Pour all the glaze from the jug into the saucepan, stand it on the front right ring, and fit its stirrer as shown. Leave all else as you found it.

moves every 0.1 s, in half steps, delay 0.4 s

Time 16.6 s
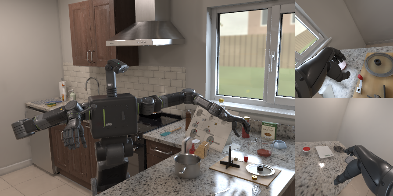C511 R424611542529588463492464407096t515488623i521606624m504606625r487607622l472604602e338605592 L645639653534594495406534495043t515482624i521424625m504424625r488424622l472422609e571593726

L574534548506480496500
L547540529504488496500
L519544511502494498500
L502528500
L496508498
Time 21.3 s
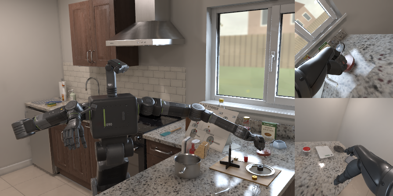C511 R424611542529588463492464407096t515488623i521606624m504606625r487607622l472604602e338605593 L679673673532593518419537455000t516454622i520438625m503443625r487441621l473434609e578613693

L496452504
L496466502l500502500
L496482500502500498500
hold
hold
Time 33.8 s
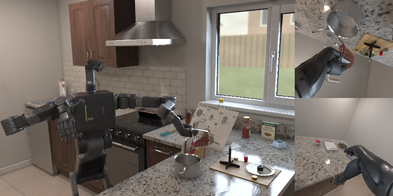C511 R407611577535588469507464407096t515488623i521606624m504606625r487607622l472604602e314605613 L568626634600505492509426567000t514457623i521441624m504444626r487441622l473435609e537603727

L472498501496516462500t498474486i500509496r501507497l499503499
L474500503494516462500
L474500503492516464500
L476502507492518464500
L478500507490518463500
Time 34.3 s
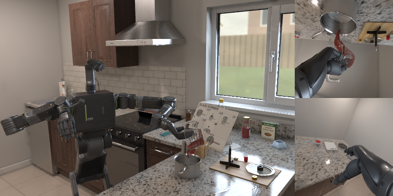C511 R407611577535588469507464407096t515488623i521606624m504606625r487607622l472604602e314605613 L561625631594473480492425566000t514457623i521441624m504443626r487440622l473435609e536606726

L481500509490516467500
L483500509490514471500
L488500507491510477500
L490498505493508484500t499473486i499508498r501506497l499500501
hold
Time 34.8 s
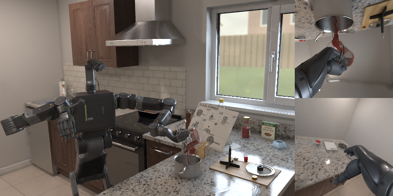C511 R407611577535588469507464407096t515488623i521606624m504606625r487607622l472604602e314605613 L554626632577444469481434572000t514457623i521441623m504444626r487441621l473437608e536611730

hold
Li500509497r500504498l499502500
hold
hold
hold
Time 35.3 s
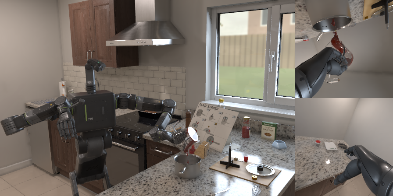C511 R407611577535588469507464407096t515488623i521606624m504606625r487607622l472604602e314605613 L552626633566432467477440577000t514457623i521441624m504444625r488442620l473437609e536613733

Lt500473486r500503499l499502500
L498494504
hold
hold
hold
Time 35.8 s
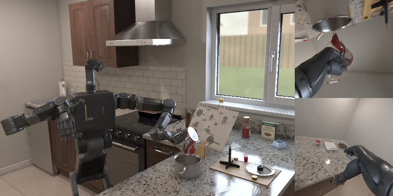C511 R407611577535588469507464407096t515488623i521606624m504606625r487607622l472604602e314605613 L552626633566432467477440577000t514457623i521441624m504444625r488441620l473438609e536613733

hold
hold
hold
Lt500472485
hold
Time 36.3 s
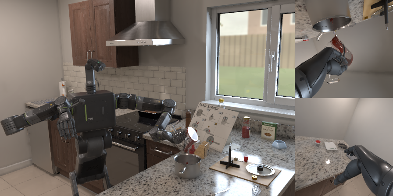C511 R407611577535588469507464407096t515488623i521606624m504606625r487607622l472604602e314605613 L552626633566432467477440577000t514457623i521441624m504444625r487442620l473438609e536613733

hold
hold
hold
hold
hold
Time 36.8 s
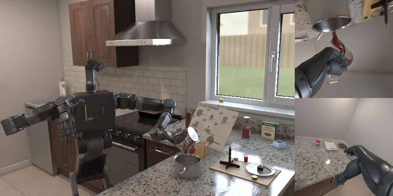C511 R407611577535588469507464407096t515488623i521606624m504606625r487607622l472604602e314605613 L552626633566432467477440577000t514457623i521441624m504444625r487442620l473438609e536613733

hold
hold
hold
Lt501472485i500508497r500502499l498502500
hold
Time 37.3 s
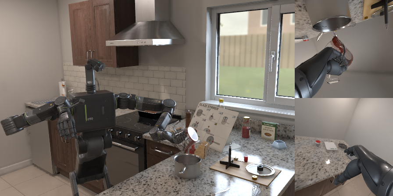C511 R407611577535588469507464407096t515488623i521606624m504606625r487607622l472604602e314605613 L552626633566432467477440577000t514457623i521441624m504444625r487442620l473438609e536613733

hold
hold
Lt501472485l498503499
hold
hold
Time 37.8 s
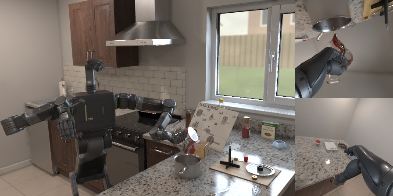C511 R407611577535588469507464407096t515488623i521606624m504606625r487607622l472604602e314605613 L552626633566432467477440577000t515457623i521441624m504444625r487442620l473439609e536613733

hold
hold
hold
hold
hold
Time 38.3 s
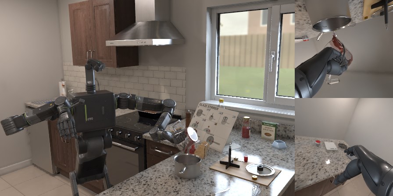C511 R407611577535588469507464407096t515488623i521606624m504606625r487607622l472604602e314605613 L552626633566432467477440577000t515457623i521440624m504444625r487442619l473439609e536613733

hold
Lm501510495r500501500
hold
hold
hold
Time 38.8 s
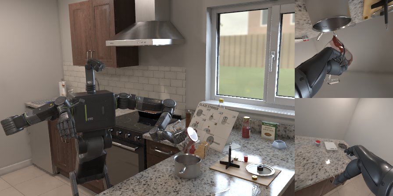C511 R407611577535588469507464407096t515488623i521606624m504606625r487607622l472604602e314605613 L552626633566432467477440577000t515457623i521440624m504444625r487442619l473439609e536613733

hold
hold
hold
hold
hold
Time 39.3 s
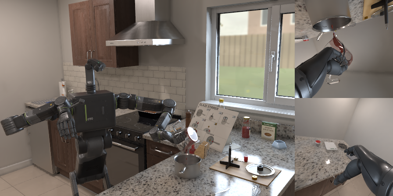C511 R407611577535588469507464407096t515488623i521606624m504606625r487607622l472604602e314605613 L552626633566432467477440577000t515457623i521440624m504444625r487442620l473439609e536613733

hold
hold
hold
hold
hold
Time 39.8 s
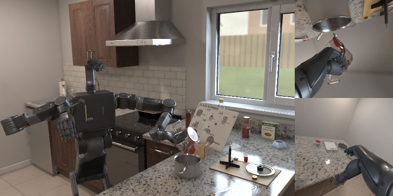C511 R407611577535588469507464407096t515488623i521606624m504606625r487607622l472604602e314605613 L552626633566432467477440577000t515457623i521440624m504444625r487442620l473439609e536613733

hold
hold
Lt501471484i500508498
hold
hold
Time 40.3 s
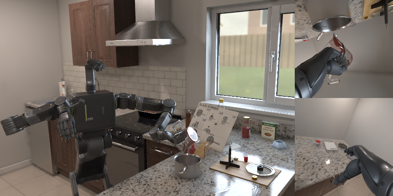C511 R407611577535588469507464407096t515488623i521606624m504606625r487607622l472604602e314605613 L552626633566432467477440577000t515457623i521440624m504444625r487442620l473439609e536613733

hold
hold
hold
hold
hold
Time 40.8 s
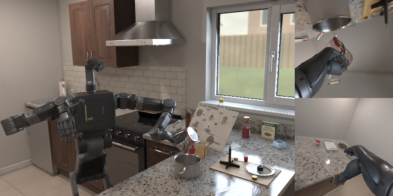C511 R407611577535588469507464407096t515488623i521606624m504606625r487607622l472604602e314605613 L552626633566432467477440577000t516457623i521440624m504444625r487442620l473439609e536613733

hold
hold
hold
hold
hold
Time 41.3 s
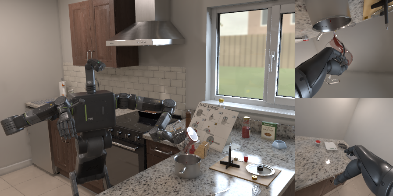C511 R407611577535588469507464407096t515488623i521606624m504606625r487607622l472604602e314605613 L552626633566432467477440577000t516457623i521440624m504444625r487442620l473439609e536613733

hold
hold
hold
hold
hold
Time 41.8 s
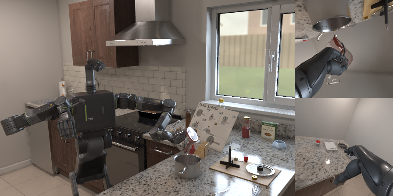C511 R407611577535588469507464407096t515488623i521606624m504606625r487607622l472604602e314605613 L552626633566432467477440577000t516457623i521440624m504444625r487442620l473439609e536613733

hold
hold
hold
hold
Lt500471484r500500501
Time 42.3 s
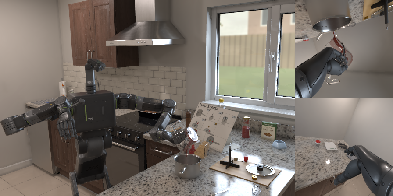C511 R407611577535588469507464407096t515488623i521606624m504606625r487607622l472604602e314605613 L552626633566432467477440577000t516457623i521440624m504444625r487442620l473439609e536613733

hold
hold
Lr500502499
hold
hold
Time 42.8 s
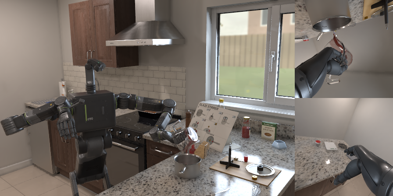C511 R407611577535588469507464407096t515488623i521606624m504606625r487607622l472604602e314605613 L552626633566432467477440577000t516457623i521440624m504444625r487442620l473439609e536613733

hold
hold
hold
hold
hold
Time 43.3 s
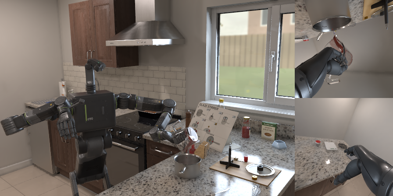C511 R407611577535588469507464407096t515488623i521606624m504606625r487607622l472604602e314605613 L552626633566432467477440577000t516457623i521440624m504444625r487442620l473439609e536613733

hold
hold
hold
hold
hold
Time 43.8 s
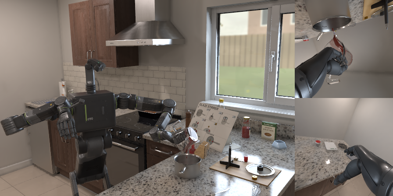C511 R407611577535588469507464407096t515488623i521606624m504606625r487607622l472604602e314605613 L552626633566432467477440577000t516457623i521440624m504444625r487442620l473439609e536613733

hold
hold
hold
hold
hold
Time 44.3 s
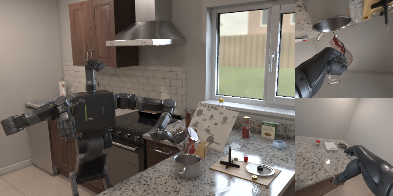C511 R407611577535588469507464407096t515488623i521606624m504606625r487607622l472604602e314605613 L552626633566432467477440577000t516457623i521440624m504444625r487442620l473439609e536613733

hold
hold
hold
hold
hold
